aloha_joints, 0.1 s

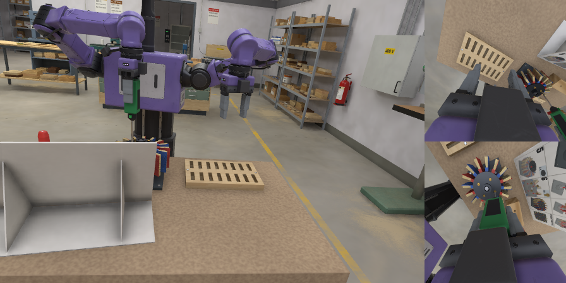R joints 123 8 81 84 -23 -109 19, 436 59 306, 1 0 -100, 100 0 1, 46. L joints 168 65 24 106 -27 -113 91, 439 392 291, 0 0 -100, 49 -87 0, 63. Torso joints 781. Base. Camera 1295 350 515, -93 -2 -36, -6 99 10
[2.935, 1.138, 0.412, 1.849, -0.466, -1.981, 1.589, 0.67, 2.146, 0.132, 1.410, 1.469, -0.393, -1.898, 0.330, 0.49, 0.781, 0.000, 0.000, 0.000]

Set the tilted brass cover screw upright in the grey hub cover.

[2.933, 1.137, 0.413, 1.848, -0.466, -1.980, 1.589, 0.67, 2.136, 0.135, 1.403, 1.482, -0.413, -1.877, 0.329, 0.39, 0.781, 0.000, 0.000, 0.000]
